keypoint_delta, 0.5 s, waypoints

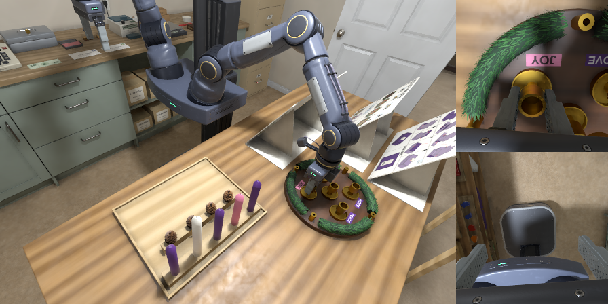R -417 307 818, 0 100 0, -72 0 70, 110. L 327 585 462, 0 100 0, 73 0 68, 28. Base. Camera 643, 6 69 72, 100 -9 0

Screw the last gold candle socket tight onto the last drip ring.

R500500500501500500501500500 L501501502507501505491500490 B500500500
